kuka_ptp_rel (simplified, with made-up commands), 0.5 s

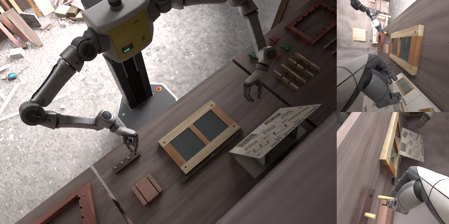R joints 25 80 -81 123 -44 -42 56, 496 -334 86, 67 -37 -64, 51 86 4, 0, tips 17 40 134, 17 60 135, 7 49 68, -11 47 60. L joints 71 70 -106 76 5 42 9, 718 335 175, 66 -24 -71, 34 94 0, 30, tips 15 -27 134, 25 -73 135, 6 -74 135, -11 -74 131. Torso joints 786. Base. Camera 1029 -380 1388, -40 23 -89, 62 78 -8

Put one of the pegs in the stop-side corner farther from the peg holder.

R: PTP_REL {A1 8.71, A2 -9.37, A3 -3.54, A4 2.22, A5 11.54, A6 -6.81, A7 -11.51}
L: GRIP(30.7)
